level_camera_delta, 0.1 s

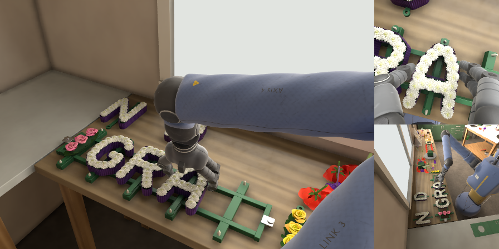R 19 634 638, 9 94 34, 96 1 -28, 103, tips 0 -62 176, 15 62 178, -15 65 178. Base. Camera 683, 1 58 82, 100 -2 0

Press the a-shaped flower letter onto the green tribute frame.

R500500500500500500505t500496500i500501500m500499500 B500500500
